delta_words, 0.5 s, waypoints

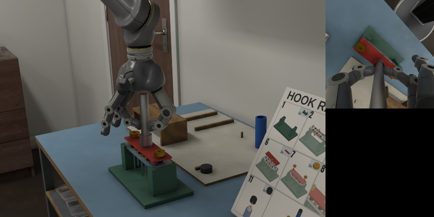R -64 391 1066, 0 100 0, -91 0 41, 17, tips 0 -23 158, 30 95 176, 0 17 160, -30 98 176. Base. Camera 540, -2 31 95, 100 5 0

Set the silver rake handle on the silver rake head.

R up 1 near 1 tipaway 0 open 100t500441521i500524486m500560521r500522485 B500500500
